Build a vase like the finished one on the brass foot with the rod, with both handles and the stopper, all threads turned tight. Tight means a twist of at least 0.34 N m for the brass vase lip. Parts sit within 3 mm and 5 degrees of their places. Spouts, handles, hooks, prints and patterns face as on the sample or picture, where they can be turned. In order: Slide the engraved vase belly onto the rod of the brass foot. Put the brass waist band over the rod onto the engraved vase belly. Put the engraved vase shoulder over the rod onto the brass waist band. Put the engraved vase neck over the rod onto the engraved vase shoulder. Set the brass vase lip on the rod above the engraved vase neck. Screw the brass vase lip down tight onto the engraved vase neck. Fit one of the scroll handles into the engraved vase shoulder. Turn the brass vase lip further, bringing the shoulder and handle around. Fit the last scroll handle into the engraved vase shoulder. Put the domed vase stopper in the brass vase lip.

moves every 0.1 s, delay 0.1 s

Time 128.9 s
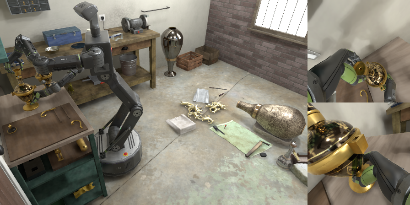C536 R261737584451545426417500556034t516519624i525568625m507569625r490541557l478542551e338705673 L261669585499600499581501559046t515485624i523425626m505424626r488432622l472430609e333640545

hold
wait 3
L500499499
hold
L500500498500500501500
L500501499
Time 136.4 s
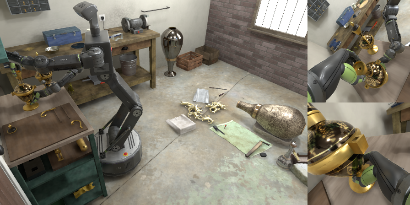C536 R261737584451545426417500555034t516520624i524568625m507569625r490543556l478542551e338705673 L262673584502600499510499400047t515485624i521423625m504422626r488429622l473413610e332640547

Lt501484498i500509499m500506499
L501499500499498501500t500499500i500501500m500501500
L502499501500494501500t500502500i500498500m500498500r500498500l500498500
L502499500500489500500t500503500i500496500m500496500r500495500l500496499e506505483
L500500500500476500500t501508500i500491500m500491500r500486500l500492497
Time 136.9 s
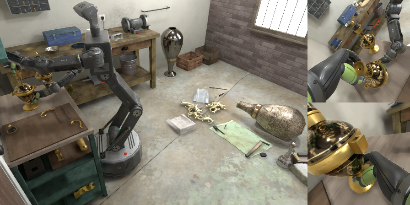C536 R261737584451545426417500555034t516520624i524568625m507569625r490543556l478542551e338705673 L263673585501600499515499401051t513488624i521422626m504421626r488428622l472412610e333641545

L500500500499463500500t501510500i500490500m500490500r500485500l500492497
L501500500500457500500t501507500m500493500r500488500l500496498
L500499501500455500500t501502500r500494500l500501500
L500499502500453500500l500504502
R501505502 L499499502500450500500t500499500e502499496
